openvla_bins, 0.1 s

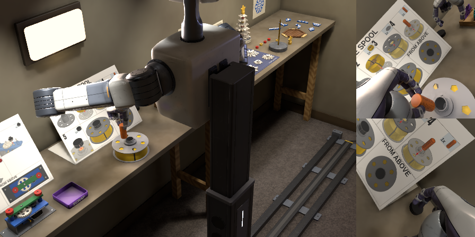R -150 -104 2213, 4 84 54, -97 -10 23, 66, tips 15 7 125, 24 87 125, 6 87 125, -10 40 66, -21 39 60. L -233 26 1929, 4 84 54, 52 44 -73, 21, tips 15 -29 124, 24 -64 125, 6 -66 125, -10 -43 56, -22 -42 51. Base. Camera 1199, -4 -84 -54

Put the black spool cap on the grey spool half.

116 128 140 128 128 128 176 128 128 128 128 128 128 128 128 128 128 128 128 128 128 128 133 128 130 128 128 128 16 128 128 128 128 128 128 128 128 128 128 128 128 128 128 128 128 128 128
